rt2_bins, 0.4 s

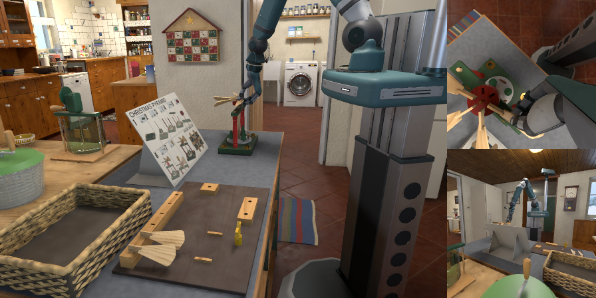R 368 -349 239, 66 -33 -68, -66 19 -73, 0, tips 16 41 123, 22 53 125, 4 55 125. Base. Camera 630 925 479, -13 -93 -34, -99 15 -3

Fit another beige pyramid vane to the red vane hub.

0 128 128 128 127 128 128 242 127 114 132 129 138 131 128 135 130 128 128 128
